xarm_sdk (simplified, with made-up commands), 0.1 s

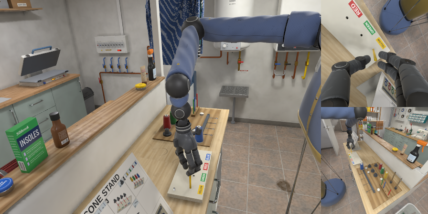R 570 50 994, -8 0 -100, -76 64 7, 19, tips 0 -22 176, 15 20 178, -15 20 178. Base. Camera 376 784 1600, 35 -85 -39, -94 -35 -7
arm.set_servo_cartesian([570.4, 50.4, 993.5, 176.2, -2.9, -129.9])
arm.set_gripper_position(108)
arm.move_thumb(0.0, -22.0, 176.4)
arm.move_index(15.2, 19.9, 178.0)
arm.move_middle(-15.2, 19.8, 178.2)
base.move(0.0, 0.0, 0.0)

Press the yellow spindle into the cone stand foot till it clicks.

arm.set_servo_cartesian([570.4, 50.4, 993.4, 176.2, -2.9, -129.9])
arm.set_gripper_position(64)
arm.move_thumb(0.0, -18.0, 176.4)
arm.move_index(15.2, 14.9, 178.0)
arm.move_middle(-15.2, 14.8, 178.2)
base.move(0.0, 0.1, 0.0)
